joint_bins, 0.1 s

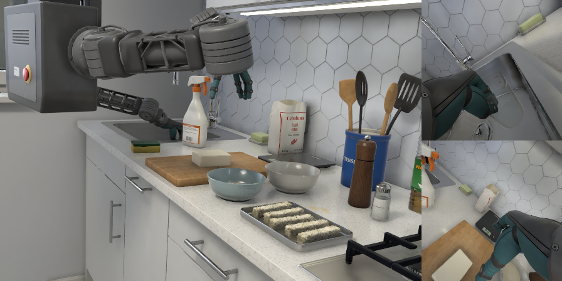R joints 106 75 -88 138 -108 82 -116, 430 -240 1145, 0 0 -100, 100 0 0, 96, tips 15 -12 123, 21 106 124, 4 106 125, -13 107 122. L joints 45 54 -66 98 15 -47 68, 631 285 868, 27 0 -96, -96 -7 -27, 0, tips 15 -40 124, 21 -52 126, 4 -54 125, -12 -63 120. Torso joints 455. Base. Camera -430 -1239 1269, 62 76 -20, 78 -62 6

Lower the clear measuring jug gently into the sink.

128 128 128 128 128 128 128 255 128 128 128 128 128 128 128 128 128 128 128 128 127 128 128 127 127 129 128 1 128 128 128 128 128 128 128 128 128 128 128 128 128 128 128 128
